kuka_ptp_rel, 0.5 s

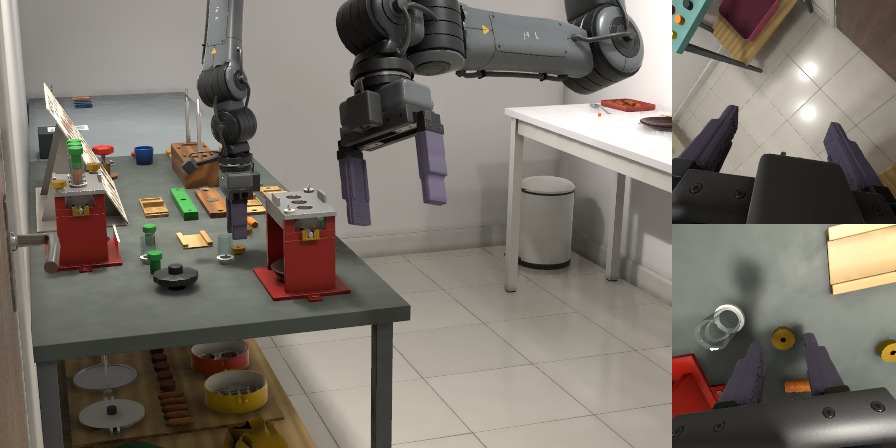R joints 51 52 -124 84 -22 -17 -45, 271 -384 49, 0 0 -100, -28 -96 0, 41. L joints 12 26 0 92 2 -92 11, 527 493 327, 18 44 -88, 29 -88 -37, 94. Torso joints 707. Base. Camera 1136 1326 593, -52 -81 -27, -84 54 0

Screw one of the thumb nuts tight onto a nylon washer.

R: PTP_REL {A1 -4.49, A2 -4.89, A3 0.59, A4 -8.29, A5 2.75, A6 2.71, A7 -0.16}
